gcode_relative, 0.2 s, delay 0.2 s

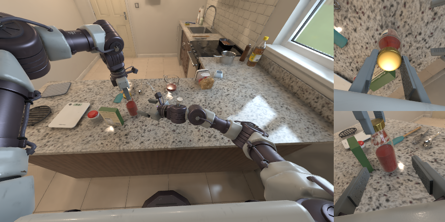R 577 104 143, 56 76 -34, 82 -57 6, 88. L 623 197 184, 6 0 -100, -91 -41 -6, 43. Camera 137 -3 598, 66 -3 -75, -4 -100 0

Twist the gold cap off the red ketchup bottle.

T1 G91 G1 X-0.1 Y-0.4 Z0.1
T2 G91 G1 X-1.5 Y-4.9 Z0.1 A0.1 B0.1 C-0.4 S33.8
